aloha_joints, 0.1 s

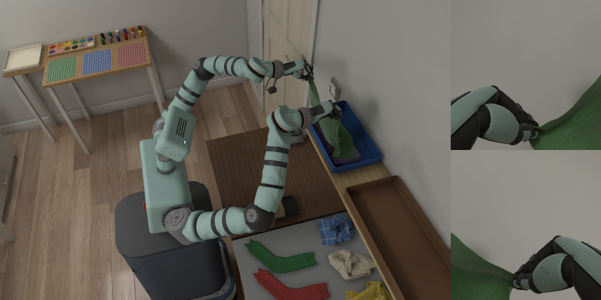R joints 124 56 -58 79 78 -84 77, 636 -127 1398, 67 9 -74, 74 0 67, 0, tips 13 35 105, 17 42 105, 4 40 106. L joints 139 54 -84 77 83 -73 84, 634 79 1394, 67 -8 -74, -74 1 -67, 0, tips 12 -35 105, 17 -42 105, 3 -38 105. Torso joints 202. Base. Camera 181 -884 2262, 8 64 -76, 97 -22 -9
[2.431, 0.938, -1.466, 1.350, 1.456, -1.276, 1.474, 0.00, 0.012, -0.035, 0.105, 0.017, -0.042, 0.105, 0.003, -0.038, 0.105, 2.157, 0.978, -1.015, 1.376, 1.366, -1.473, 1.347, 0.00, 0.013, 0.035, 0.105, 0.017, 0.042, 0.105, 0.004, 0.040, 0.106, 0.202, 0.000, 0.000, 0.000]

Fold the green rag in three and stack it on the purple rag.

[2.431, 0.934, -1.466, 1.343, 1.457, -1.276, 1.472, 0.00, 0.016, -0.058, 0.095, 0.016, -0.027, 0.098, 0.004, -0.031, 0.101, 2.157, 0.977, -1.015, 1.376, 1.367, -1.473, 1.346, 0.00, 0.016, 0.059, 0.095, 0.016, 0.028, 0.099, 0.004, 0.032, 0.101, 0.202, 0.000, 0.000, 0.000]
